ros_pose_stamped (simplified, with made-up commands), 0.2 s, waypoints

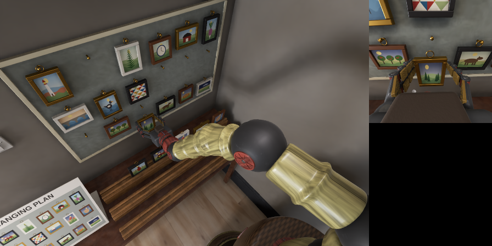R 843 65 300, 97 -2 -26, -2 -100 1, 89. Base. Camera 257 293 1037, 49 -39 -78, -62 -79 1
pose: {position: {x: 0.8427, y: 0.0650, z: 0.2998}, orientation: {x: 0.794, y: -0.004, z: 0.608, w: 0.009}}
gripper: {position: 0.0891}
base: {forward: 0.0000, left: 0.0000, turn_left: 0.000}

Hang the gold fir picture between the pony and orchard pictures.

pose: {position: {x: 0.8447, y: 0.0580, z: 0.2988}, orientation: {x: 0.793, y: -0.005, z: 0.609, w: 0.011}}
gripper: {position: 0.0781}
base: {forward: 0.0002, left: -0.0002, turn_left: 0.000}
